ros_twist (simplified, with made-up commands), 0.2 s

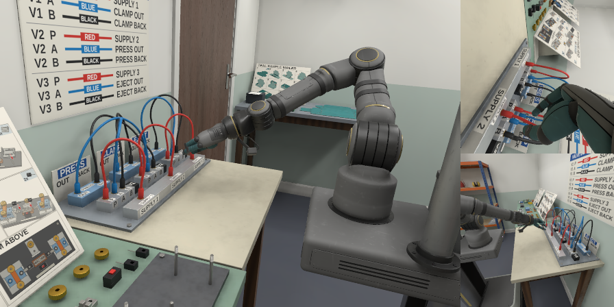R 511 -22 111, 74 -25 -62, 40 91 11, 10, tips 12 24 104, 13 55 105, 5 37 61. Base. Camera 173 791 402, 25 -92 -31, -96 -29 7

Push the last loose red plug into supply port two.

twist: {linear: {x: -0.122, y: -0.031, z: 0.209}, angular: {x: -0.01, y: 0.00, z: -0.01}}
gripper: {position: 0.021}
thumb: {thumb_x: 0.000, thumb_y: -0.058, thumb_z: 0.001}
index: {index_x: 0.003, index_y: 0.048, index_z: -0.001}
middle: {middle_x: 0.000, middle_y: 0.000, middle_z: 0.005}
cmd_vel: {linear: {x: 0.000, y: 0.000}, angular: {z: 0.00}}
